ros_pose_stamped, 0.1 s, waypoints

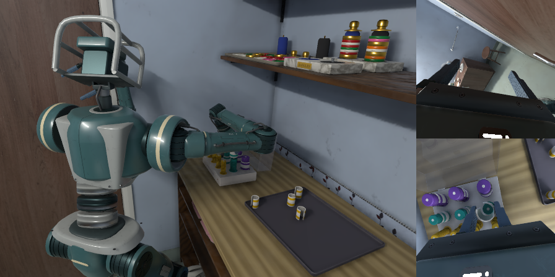R 487 -322 160, 26 -34 -90, -80 -60 0, 37. L 243 329 451, -49 75 -44, 45 -22 -87, 110. Base. Camera -659 -573 667, 88 30 -36, 32 -95 1
right_pose: {position: {x: 0.4870, y: -0.3222, z: 0.1602}, orientation: {x: 0.872, y: -0.437, z: 0.197, w: 0.098}}
right_gripper: {position: 0.0374}
left_pose: {position: {x: 0.2431, y: 0.3294, z: 0.4513}, orientation: {x: -0.775, y: -0.346, z: 0.081, w: 0.522}}
left_gripper: {position: 0.1100}
base: {forward: 0.0000, left: 0.0000, turn_left: 0.000}

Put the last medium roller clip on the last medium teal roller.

right_pose: {position: {x: 0.4855, y: -0.3221, z: 0.1325}, orientation: {x: 0.872, y: -0.437, z: 0.196, w: 0.098}}
right_gripper: {position: 0.0327}
left_pose: {position: {x: 0.2432, y: 0.3296, z: 0.4514}, orientation: {x: -0.775, y: -0.346, z: 0.081, w: 0.522}}
